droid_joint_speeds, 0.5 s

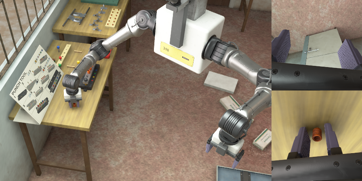R joints 23 43 -26 91 47 -95 -30, 494 -396 18, 0 0 -100, -75 66 -1, 31. L joints 123 53 -119 63 108 -98 6, 577 511 436, 0 0 -100, 0 100 0, 94. Torso joints 366. Base. Camera 1327 685 1428, -57 -44 -70, -62 78 2

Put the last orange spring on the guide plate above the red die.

[0.00, 0.00, 0.00, 0.00, 0.00, 0.00, 0.00, 1.00, 0.00, 0.00, 0.00, 0.00, 0.00, 0.00, 0.00, 0.00, 0.000, 0.000, 0.000, 0.000]
